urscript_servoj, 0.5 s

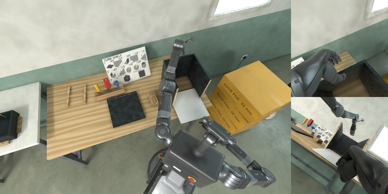R joints 53 48 -79 120 -44 -1 99, 392 29 802, 22 70 -68, 28 62 73, 0, tips 21 44 80, 18 48 125, 6 43 75, -10 40 66, -23 39 60. L joints 108 27 -27 31 26 -83 41, 729 440 1126, 30 -30 -91, -69 -72 0, 43, tips 15 -18 124, 21 -76 126, 4 -76 125, -13 -76 121, -27 -79 109. Torso joints 192. Base. Camera -251 131 2033, 42 30 -86, 56 -83 -2
servoj([0.9251, 0.8458, -1.3828, 2.0967, -0.7593, -0.0210, 1.7365]) # right
rq_move(255) # right
set_thumb([0.021, 0.044, 0.080]) # right
set_index([0.018, 0.048, 0.125]) # right
set_middle([0.006, 0.043, 0.075]) # right
set_ring([-0.010, 0.040, 0.066]) # right
set_little([-0.023, 0.039, 0.060]) # right
servoj([1.8848, 0.4759, -0.4721, 0.5485, 0.4545, -1.4545, 0.7123]) # left
rq_move(140) # left
set_thumb([0.015, -0.018, 0.124]) # left
set_index([0.021, -0.076, 0.126]) # left
set_middle([0.004, -0.076, 0.125]) # left
set_ring([-0.013, -0.076, 0.121]) # left
set_little([-0.027, -0.079, 0.109]) # left
set_torso([0.192])
set_base([0.000, 0.000, 0.0000])

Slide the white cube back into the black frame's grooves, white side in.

servoj([0.8133, 0.7956, -1.3169, 2.0380, -0.7922, 0.0214, 1.6865]) # right
set_thumb([0.022, 0.044, 0.080]) # right
servoj([1.7769, 0.5295, -0.4475, 0.6918, 0.4694, -1.4828, 0.7453]) # left
set_thumb([0.015, -0.018, 0.125]) # left
set_base([0.000, 0.000, 0.0001])
